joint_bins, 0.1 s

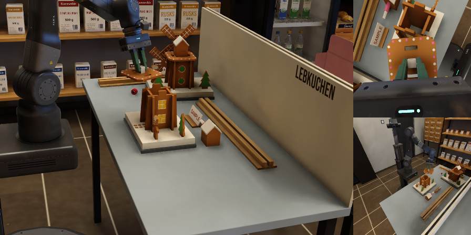R joints -32 16 105 -24 63 108, 438 70 221, 16 -33 -93, -90 -43 0, 19. Torso joints 426. Base. Camera -9 -1570 775, 31 86 -40, 95 -32 4

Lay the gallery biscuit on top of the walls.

137 129 123 130 134 133 40 128 128 128 128
